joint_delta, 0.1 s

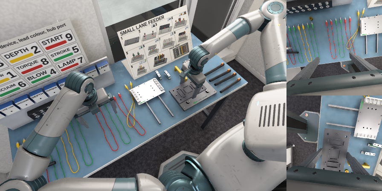R joints 113 36 -110 131 -80 73 0, 448 -140 970, 0 0 -100, 100 -1 0, 100. L joints 111 64 -90 120 108 -102 58, 478 350 1085, 0 0 -100, 0 -100 0, 128. Torso joints 673. Base. Camera 96 315 1775, 47 -23 -85, -50 -87 -4

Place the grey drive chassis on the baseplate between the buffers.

R501585475518480514438490 L499500499501499501500500 T501 B500500500
